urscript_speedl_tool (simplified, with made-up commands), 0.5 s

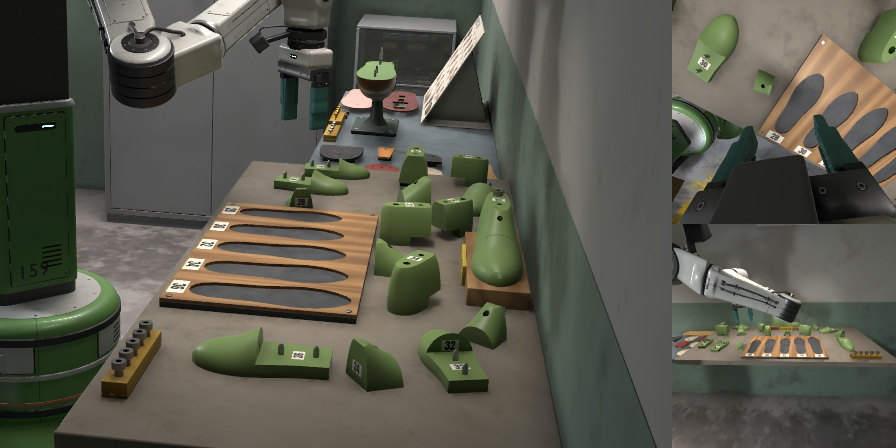R -37 389 1799, 0 100 0, 61 0 -79, 72. Base. Camera 566, 2 31 95, 100 -5 0

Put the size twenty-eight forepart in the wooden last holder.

speedl(in_tool([0.022, -0.015, 0.060, 0.13, 0.30, 0.08]), a=5)
rq_move(60)
set_base([0.000, 0.000, 0.000])
